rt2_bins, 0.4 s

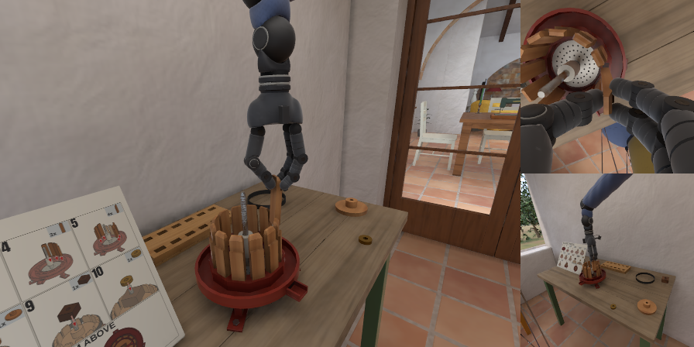R 551 -344 241, 1 0 -100, -80 -60 -1, 3, tips 0 -14 176, 15 12 178, -15 12 178. Base. Camera 427 132 418, 30 -90 -31, -95 -30 -5

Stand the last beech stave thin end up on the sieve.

0 126 129 99 128 129 129 255 128 128 128 128 128 128 128 128 128 128 128 128
